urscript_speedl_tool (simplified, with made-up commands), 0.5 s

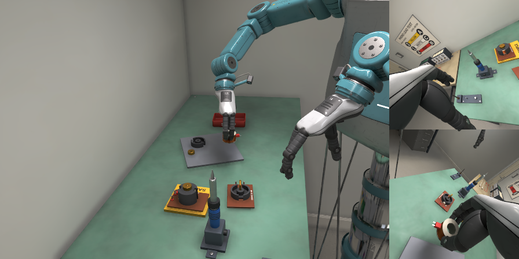R 84 464 912, 0 100 1, -12 1 -99, 38, tips 15 19 124, 21 72 125, 4 72 125. L 208 341 520, 0 100 0, 94 0 34, 96, tips 15 12 123, 21 -106 124, 4 -106 125. Base. Camera 587, -3 44 90, 100 7 0

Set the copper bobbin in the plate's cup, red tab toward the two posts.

right: speedl(in_tool([0.024, 0.198, -0.001, 0.00, -0.01, -1.67]), a=5)
right: rq_move(195)
right: set_thumb([0.000, 0.000, 0.000])
right: set_index([0.000, 0.000, 0.000])
right: set_middle([0.000, 0.000, 0.000])
left: speedl(in_tool([0.000, 0.000, 0.000, 0.00, 0.00, 0.00]), a=5)
left: rq_move(0)
left: set_thumb([0.000, 0.000, 0.000])
left: set_index([0.000, 0.000, 0.000])
left: set_middle([0.000, 0.000, 0.000])
set_base([0.000, 0.000, 0.000])
